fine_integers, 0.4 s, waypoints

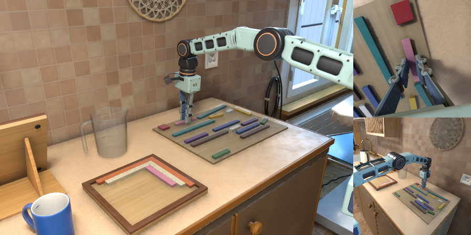R 738 -114 35, 6 0 -100, 97 -25 6, 17. Base. Camera 38 783 513, 59 -71 -39, -77 -64 -1
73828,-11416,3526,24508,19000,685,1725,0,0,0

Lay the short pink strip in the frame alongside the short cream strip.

71948,-8068,7776,24468,19045,714,1243,1,1,0
